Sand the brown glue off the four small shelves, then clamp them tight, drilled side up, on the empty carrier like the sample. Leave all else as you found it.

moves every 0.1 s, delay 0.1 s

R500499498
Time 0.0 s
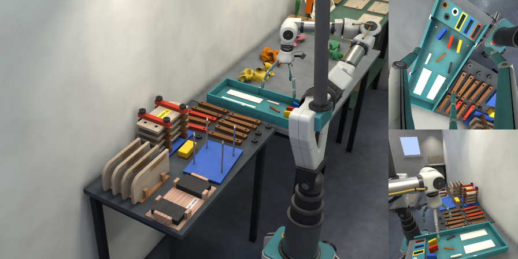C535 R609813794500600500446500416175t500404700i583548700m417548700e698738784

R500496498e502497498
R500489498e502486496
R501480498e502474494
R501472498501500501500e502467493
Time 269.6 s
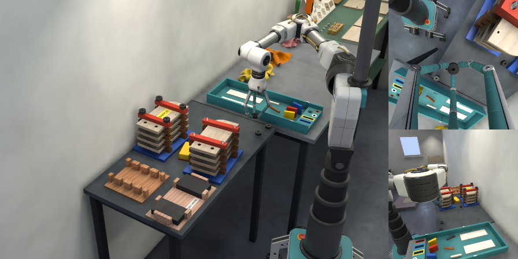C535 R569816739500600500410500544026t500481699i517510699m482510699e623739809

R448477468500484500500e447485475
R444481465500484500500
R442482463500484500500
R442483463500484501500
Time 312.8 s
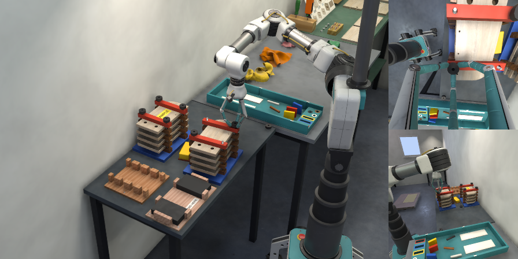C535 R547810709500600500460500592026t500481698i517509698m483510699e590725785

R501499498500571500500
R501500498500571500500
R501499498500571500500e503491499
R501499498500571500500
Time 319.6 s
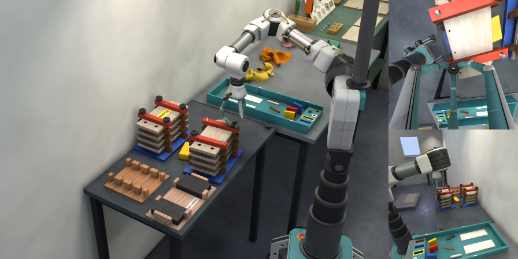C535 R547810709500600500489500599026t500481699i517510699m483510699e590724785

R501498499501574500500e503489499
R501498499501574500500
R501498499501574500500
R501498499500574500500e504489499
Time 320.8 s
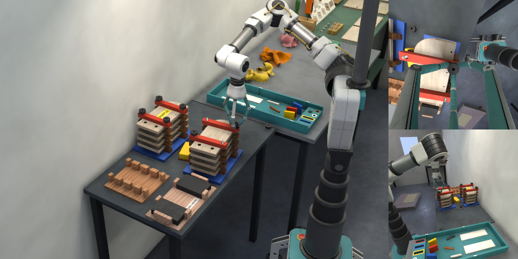C535 R547810709500600500556500417026t500482699i517510699m484510699e592711781

R501498498500573500500
R501498498500570500500
R501498498500550500500t500516495m518486492
hold
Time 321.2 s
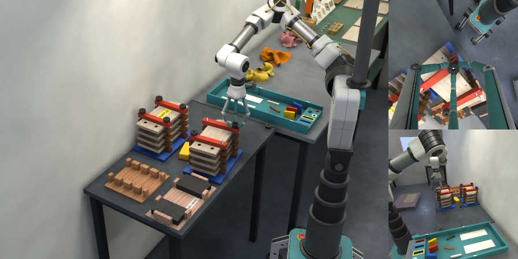C535 R547810709500600500475500403026t500481699i517510699m483510699e593705778

hold
hold
hold
R501498498500498500500t500512496i485492494m514490494
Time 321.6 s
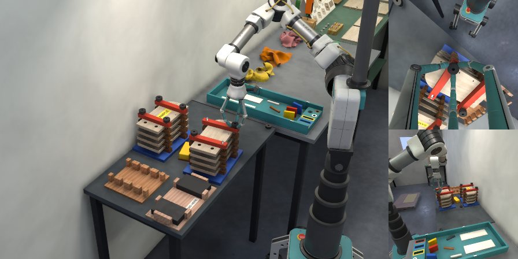C535 R547810709500600500462500408026t500481699i517510699m483510699e593705778

R501498498500492500500t500504499i495497499m505497499
R500498498500471500500t500499500i501500500m499500500
R500498499500449500500t500499500i501501500m499501500e500512508
R500498499500434500500t500499500i502501500m499501500
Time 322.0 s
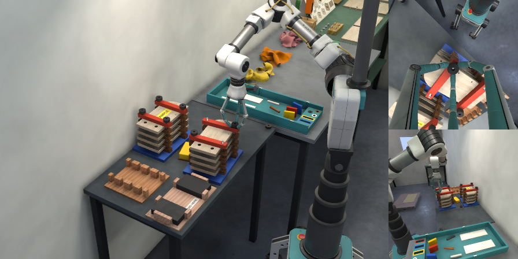C535 R547810709500600500481500402029t500479699i518510699m481510700e592707779

R500499499500429500500t500499500i502501500m499502500
R501499498500427500500t500495500i504502500m496503500
R501499499500427501500t500495500e499517508
R501499499500426501500
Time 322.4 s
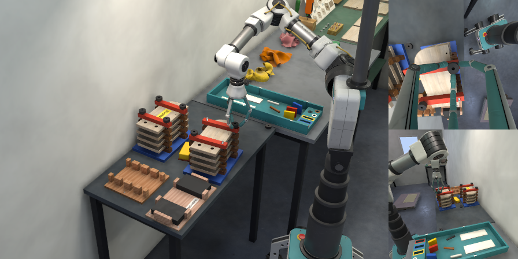C535 R547810709500600500561499421037t500475699i522512699m479512699e592713781

R501499499501426501500
R501499499501426500500e499513506
R501499499501427500500
R501499499500427500500
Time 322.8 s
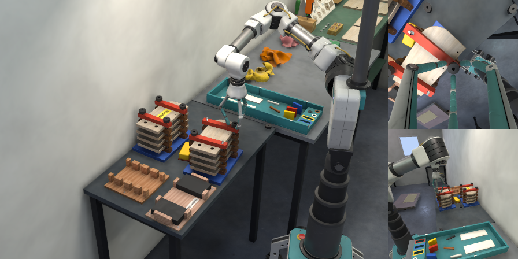C535 R547810709500600500600500497040t500473700i523513699m477513699e591717783

R501499498500426500500e500513506
R501499499500426500500
R501499499500426500500
R501499498500427500500e501511506
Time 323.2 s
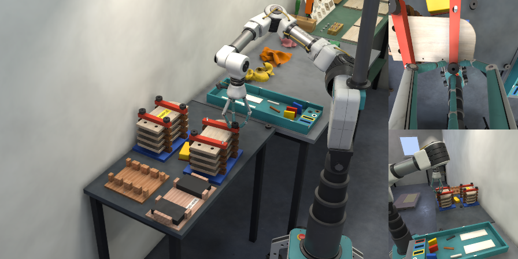C535 R547810709500600500566500575040t500473700i523513699m477513699e590722784

R501500499500427500500
R500499499500426500500
R500499499500426500500e500510503
R501499499500426500500
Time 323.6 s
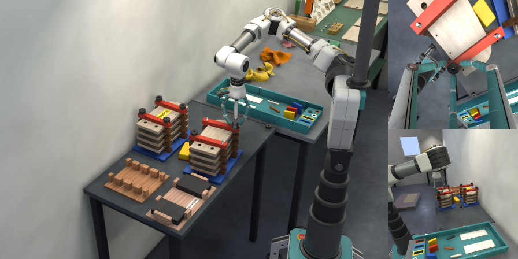C535 R547810709500600500483500599040t500473700i523513699m477513699e590725785

R501499499500427500500
R501499498500427500500e500509503
R501499499500426500500
R500499498500426500500
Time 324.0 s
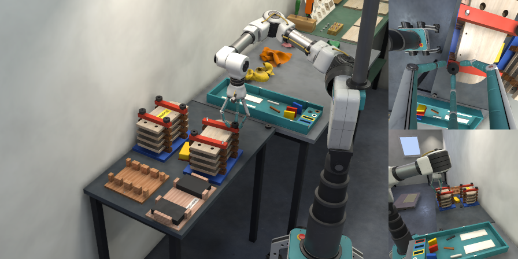C535 R547810709500600500413500550040t500473700i523513699m477513699e589728786

R501499498500426500500e501509504
R501499499500426500500
R501499499500430500500
R501499499500451500500
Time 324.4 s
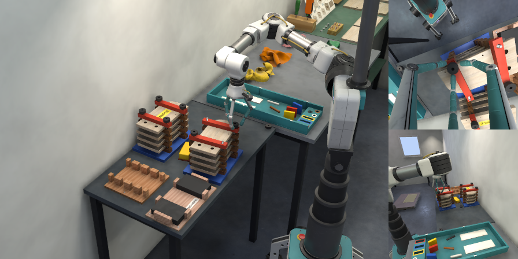C535 R547810709500600500407500464040t500473700i523513699m477513699e589731786

hold
hold
R501499498501498500500
hold
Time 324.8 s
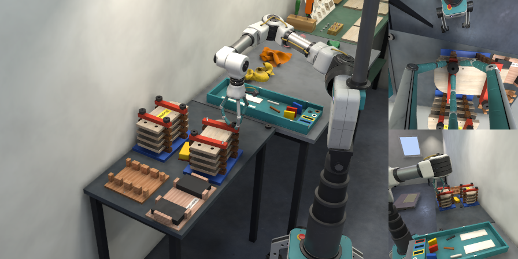C535 R547810709500600500423500436040t500473700i523513699m477513699e589732786

hold
R501499499500503500500t500503500i498499500m502499500
R501499499500509500500t500508500i493496500m507496500e503496502
R501499499500529500500t500512500i490494500m510494500
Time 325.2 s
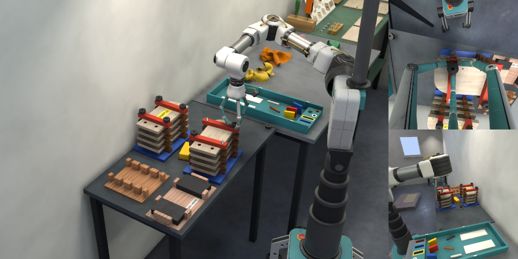C535 R547810709500600500422500437038t500475699i522513699m478513699e589732786

R501499499500550501500t500503499i496498499m504498499
R501499498500565501500t500507497i490495496m509494496
R501499498500571500500t500513495i483491493m516490493e503495502
R500499498500573500500t500516494i480490492m519488492
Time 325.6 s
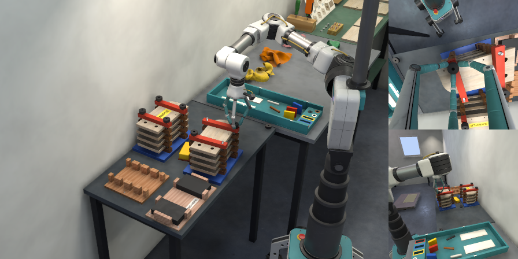C535 R547810709500600500400500491027t500480699i518510699m483510699e589730786

R500498498500574500500t500515495e503492501
R500498498500574500500
R500498499500574500500t500514496e503489499
R500498499500574500500
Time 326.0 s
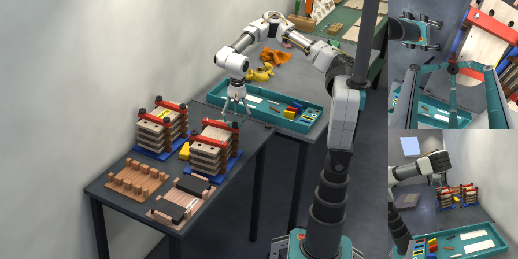C535 R547811709500600500430500571026t500481698i517510699m483510699e589727785

R501498499500574501500
R501498498500574501500
R501498499500573500500e503490499
R500498498500573500500
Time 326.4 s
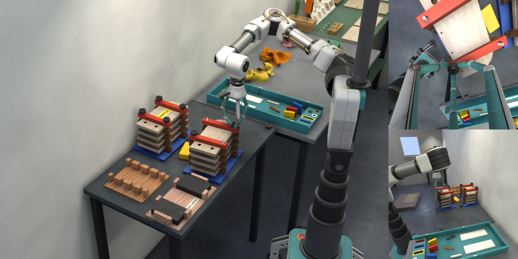C535 R547811709500600500511500599026t500481698i517510699m483510699e590723785

R500498498500574500500
R501498499500574500500e503490498
R501498499500574500500
R501498498500574500500
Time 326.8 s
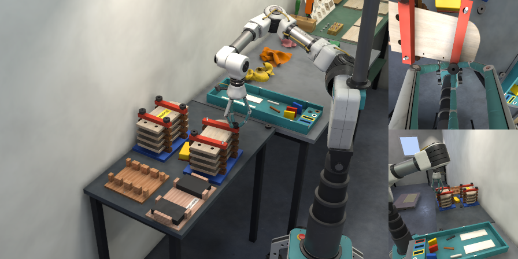C535 R547811709500600500584500554026t500481698i517510699m483510699e591719784

R501498498501574500500e503488498
R501498498500573500500
R501498498500573500500e503487496
R501498499500574500500
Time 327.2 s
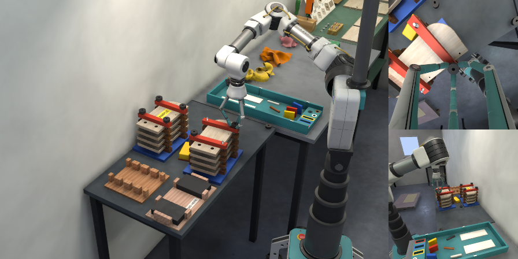C535 R547811709500600500595500470026t500481698i517509699m484510699e591715782

R501498499500574500500m517487493
R501498498500574500500e503485494
R501498498500574500500
R500498498500574500500
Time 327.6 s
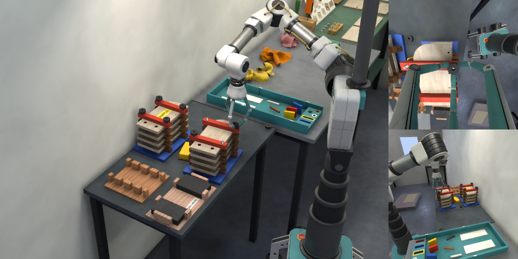C535 R547811709500600500537500407026t500481698i517509699m484510699e592710780

R500498498500569500500
R500498499500549500500e503489495
Ri480492493
R501498498500509500500
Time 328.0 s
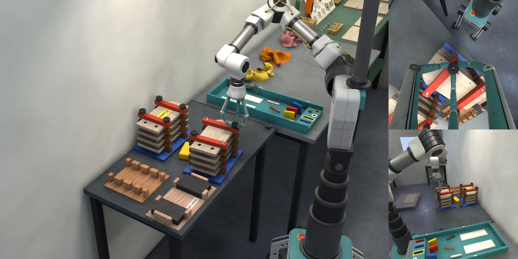C535 R547811709500600500466500406026t500481699i517509699m484510699e593705778

hold
hold
hold
R501498499500497500500t500511497i485494495m513490495
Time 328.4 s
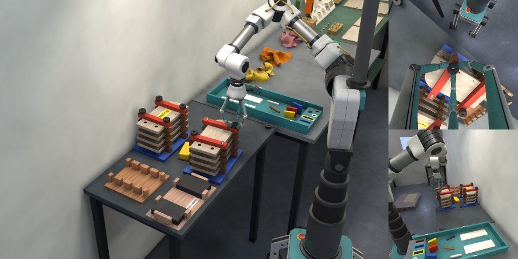C535 R547811709500600500462500408026t500481699i517509699m484510699e593705777

R501498499500491500500t500504499i495498499m504497499
R501498498500471500500t500499500i501500500m500501500
R500498498500450500500t500499500i501500500m499501500
R500498498500435500500t500498500i502500500
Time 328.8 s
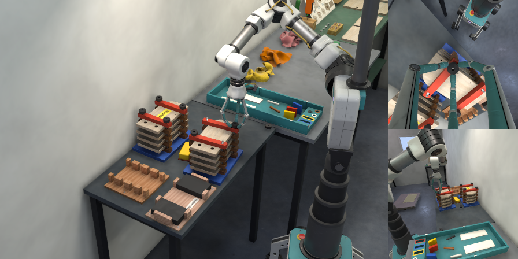C535 R547810709500600500490500400030t500478699i518511699m481510699e592708779

R501499499500429500500t500499500i502501500m499501500e499516509
R501499499500427500500t500497500i503501500m497502500
R501499499500426501500
R501499499500426501500i502501500m497502500
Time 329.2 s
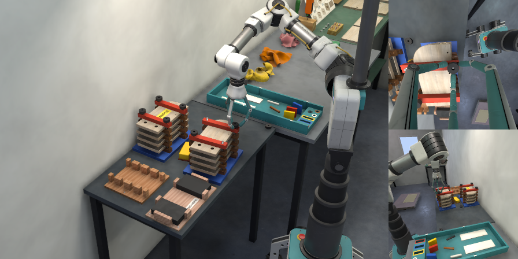C535 R547810709500600500569499428036t500475699i521512699m479512699e592713781

R501500499501426501500t500499500i501501500e499515507
R501499499501427500500t500499500i501501500m498501500
R501499498501427500500t500499500i501501500e499512505
R501499499500426500500
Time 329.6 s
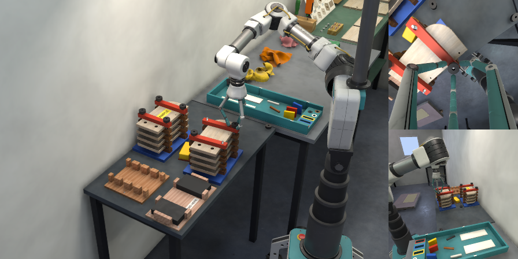C535 R547810709500600500600500508040t500474699i523513699m477513699e591718783

R501499499500426500500t500499500e500512505
R501499499500426500500
R501499498500426500500
R500499498500427500500e500512505
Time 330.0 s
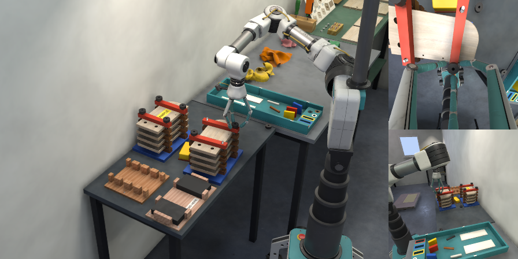C535 R547810709500600500557500582041t500473699i523513699m477514699e590722784

R500499499500427500500
R500499499500427500500e500509503
R501499499500426500500
R501499499500426500500
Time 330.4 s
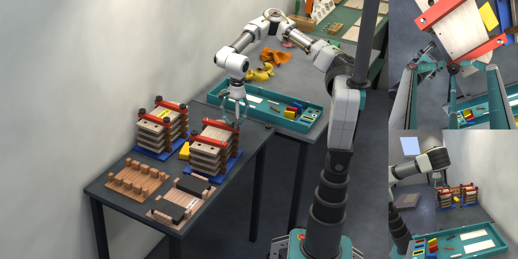C535 R547810709500600500472500596041t500473699i523513699m477514699e590725785

R501499499500426500500e501509504
R501499499500426500500
R501499499500426500500
R501499498500427500500e501509504
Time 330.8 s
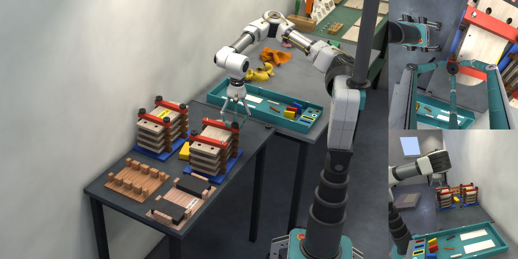C535 R547810709500600500408500539041t500473699i523513699m477514699e589729786

R501499498500427500500
R501498498500426500500
R501499499500430500500e500507501
R501500499500451500500
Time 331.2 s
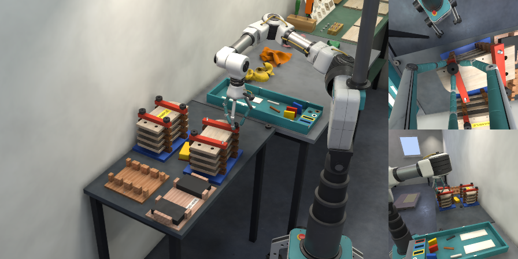C535 R547810709500600500411500454041t500473699i523513699m477514699e589731786

R500499499
R501499498500491500500
hold
hold
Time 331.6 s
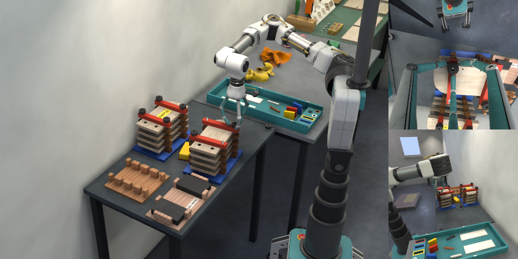C535 R547811709500600500423500436041t500473699i523513699m477513699e589732786

hold
R500498499501503501500t500502500i498499500m502499500
R500498499501509501500t500507500i493496500m507496500
R501499499500529500500t500511500i490495500m510494500
R501499499500551500500t500506500i495498500m505497500
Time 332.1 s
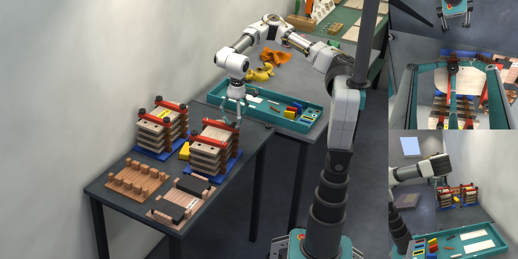C535 R547810709500600500419500441031t500478699i519511699m481511699e589731786

R501499499500567500500t500504499i494497498m505497498e502494500
R501499498500573500500t500511496i485491494m514490494
R501500498500574500500t500518493i476487489m522485490
R501499498500574500500i477488490e503493501
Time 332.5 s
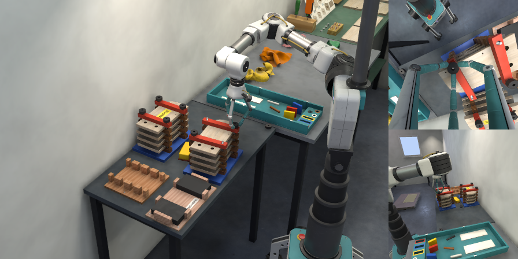C535 R547810709500600500401500514026t500480699i517509699m484511699e589729786

R501499498500575500500t500516494
R501498498500575500500
R501498498500575501500e503492500
R501498498500575501500
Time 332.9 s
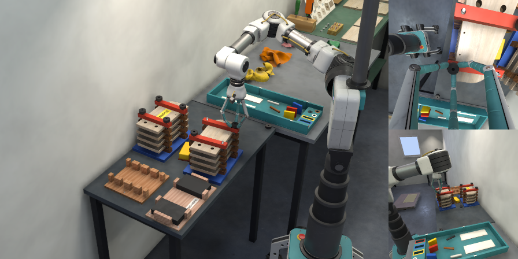C535 R547811709500600500449500586026t500481698i517509699m484511699e590726785

R501498498500575500500e503489499
R501498498500575500500
R500498498500575500500
R500498498500575500500t500515495i476489491m520484491e503490499
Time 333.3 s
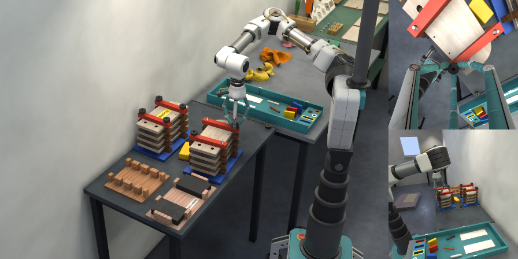C535 R547811709500600500535500594026t500481698i517509699m485511699e590723784

R500498499500575500500
R501498499500575500500m519482491
R501498498500575500500e504488498
R501498499500572501500i472494490m516478491
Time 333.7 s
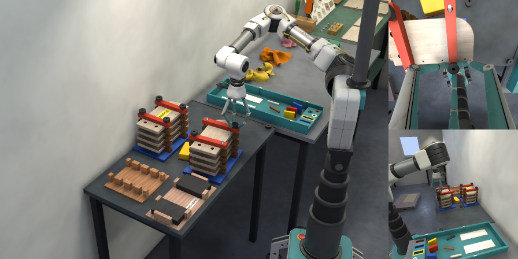C535 R547811709500600500595500531026t500481698i520504699m488515698e590719783

R500498499501555500500i469500490m511475492
R501499499500483500500i468504491m507472492
Rt501515495i470509492m506468492
Rt501515495i470510492m507467491
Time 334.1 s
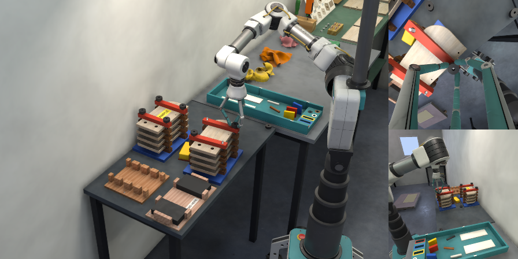C535 R547811709500600500600500495025t500481698i518501698m490517698e591718783

hold
hold
R501499497500501500500
hold
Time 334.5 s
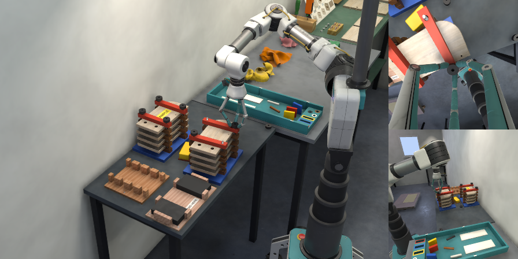C535 R547811710500600500599500514025t500481698i516505698m485514699e591719784

hold
hold
R501499495500497500500t500510497i482501495m512481494
R501499494500491500500t500503499i494501499m503494499
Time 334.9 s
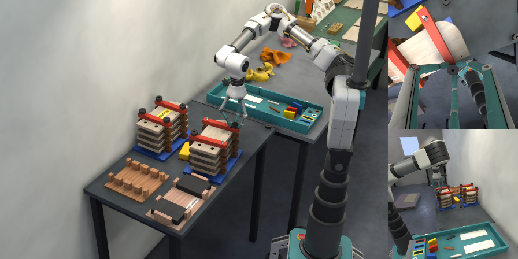C535 R547811710500600500599500513025t500481698i516505698m485515699e591719784

R502499493500476500500t500499500i500501500m499500500
R502499494500460500500t500499500i500501500m498500500
R502499495500449500500t500498500i499501499m497500500e500509504
R502499497500445500500t500497500i498500499m497501500e501509505
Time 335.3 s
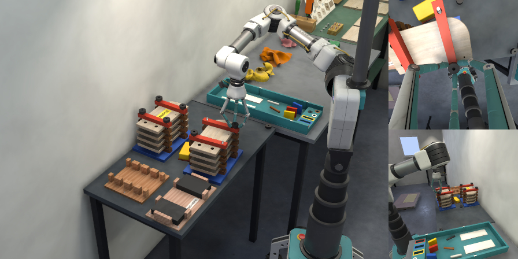C535 R547811709500600500587500549032t500479698i521508699m483515699e590721783

R501499497500444500500t500497500i499499499m497502500
R501500497500447500500t500499500i499497498
R500500498500463500500i498496498
R500499498500480500500i497495498
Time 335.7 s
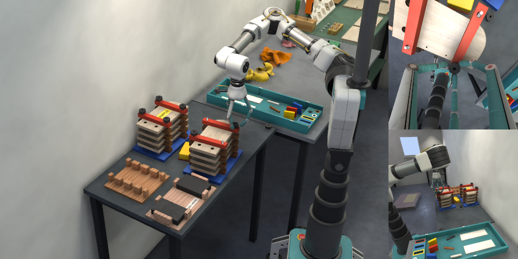C535 R547811708500600500543500590036t500477698i522510698m480517699e589723784

Ri497496499
Ri497496499
Ri497495499
R501499499500502500500t500499502i500502501m499495501
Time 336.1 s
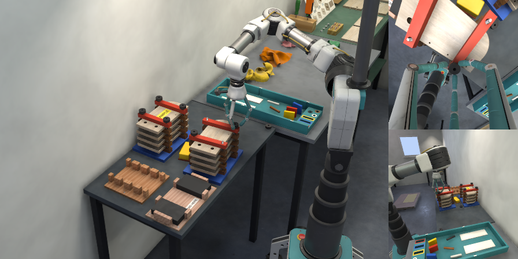C535 R547811708501600500537500593035t500477698i521509698m480517699e589724784

R501499498500513500500t500505501i501504501m504492500
R501499498500526500500t500509501m508491500e503497502
R501499499500534500500t500501499i495499499m503498498
R501499499500538500500t500504497i485493496m509494496
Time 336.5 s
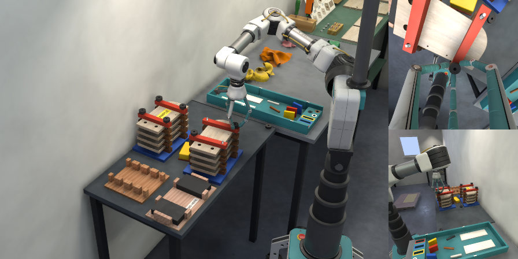C535 R547811708501600500558500581029t500482699i522512699m484511700e589723784

R501499499500538500500t500513494i475487491m518488491e504494502
R501498498500538500500t500516494i473487490m521486491
R501498498501538500500t500517494i471488489m523484489
R501498498501539500500i469491489m520482490
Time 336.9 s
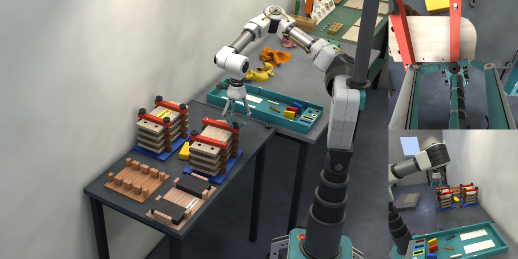C535 R547811708501600500588500547026t500483697i523504698m489513697e590721784

R501498499500539500500i466495489m517479491
R501498500500538500500i464499489m514478491e504494501
R501498501500531500500i462503489m511476492
R502498500500523500500i463506489m511473491
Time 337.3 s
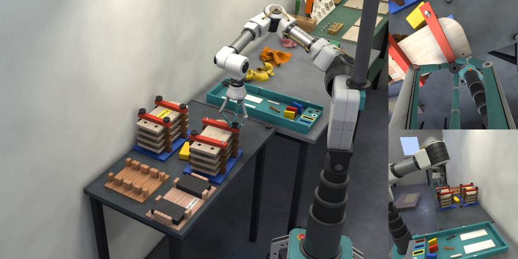C535 R547811708500600499600500506025t500483697i522498698m492516697e590719783

R502499499500497500500i463510489m510470490
Ri463512490m509467490
Ri463513490m509466490
Rt501516495m510465489
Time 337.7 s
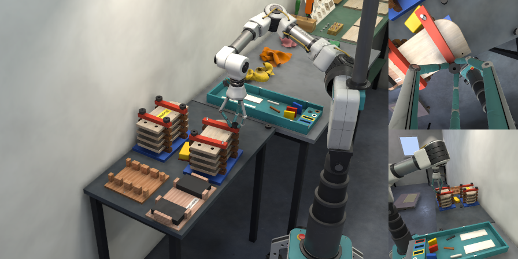C535 R547811708500600499600500508025t500483697i522498697m490515697e590719783

hold
Rt501513495i470508492m511475491
Rt500505498i490501498m504492498
Rt500500499i501500500m500501500
R502497499t500499500i501501500m499500500
R502496501501501500500t500499500i501502500m497500500
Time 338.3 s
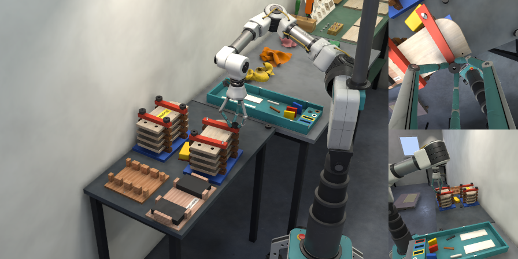C535 R547811708500600499600500509029t500481697i525497698m490516697e590719783

R502490501501500500500t500498500i501503500m497500500
R502483501501498500500i501503500
R504476503501495499500t500499500m498501500
R507475507501490499500i501503500m496501500
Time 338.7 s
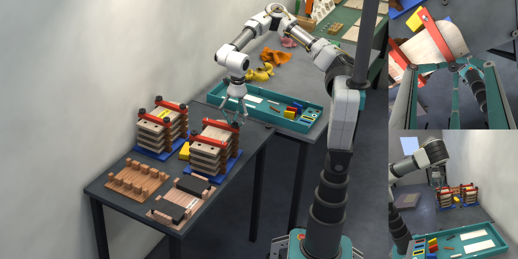C535 R547806709501600500599499511033t500479697i525500698m487516697e592717784

R515486517501486498500t500497501i499508501m493499501
R523502527501482498500t500496502i499510502m493498502
R529517535501481497500i498508502m494498502e529514529
R532527539502480497500t500498501i499505501m496498501
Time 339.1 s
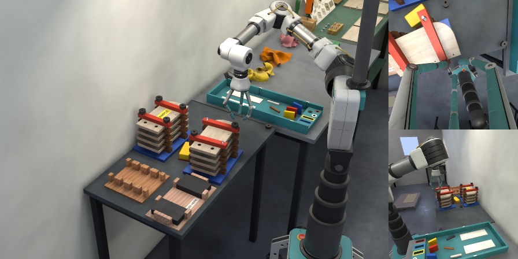C535 R554805718503600502595497530039t500474699i524510699m479515699e599719791

R534533542502480497500
R536536543502479498500
R537538545501479497500t500499500i500501500
R537538545502479497500e546525529
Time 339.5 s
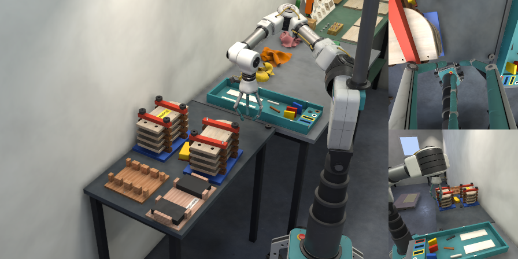C535 R566818733505600504585494552040t500474699i523513700m477513699e612727802

R537538545502479497500e548526526
R537537545502479497500e551525523
R538537545502479497500e554527521
R538538545502479497500e557527518
